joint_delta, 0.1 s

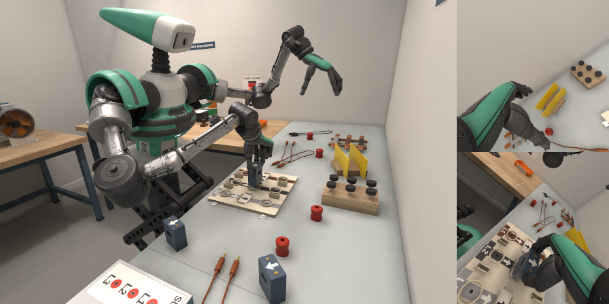R joints 63 37 -54 112 83 -78 -27, 425 -13 884, 0 -1 -100, 0 100 -1, 46, tips 15 16 124, 23 76 126, 6 77 125, -10 43 56, -22 42 51. L joints 76 42 -28 102 51 -107 30, 565 249 1086, 0 0 -100, -100 0 0, 96, tips 15 12 123, 21 -106 124, 4 -106 125, -13 -107 122, -28 -104 102. Torso joints 200. Base. Camera 718 -676 1216, -47 81 -36, 87 49 -6

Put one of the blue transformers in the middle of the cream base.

R500497498497500499499485t503537489i499480495m500482494r500500500l500500500 L499501501501500500500500 B500500500
